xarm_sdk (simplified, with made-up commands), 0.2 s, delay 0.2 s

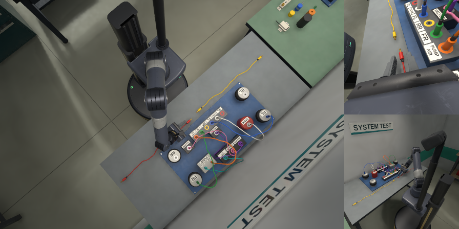R 436 -103 43, 4 82 -58, 100 -4 1, 30. Base. Camera 466 -250 1370, -10 10 -99, 68 73 0
arm.set_servo_cartesian([435.9, -103.5, 43.4, 178.9, -54.9, 88.8])
arm.set_gripper_position(233)
base.move(0.0, 0.0, 0.0)

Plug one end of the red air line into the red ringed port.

arm.set_servo_cartesian([434.5, -95.7, 37.4, 179.0, -54.9, 89.2])
arm.set_gripper_position(191)
base.move(0.0, 0.1, 0.0)
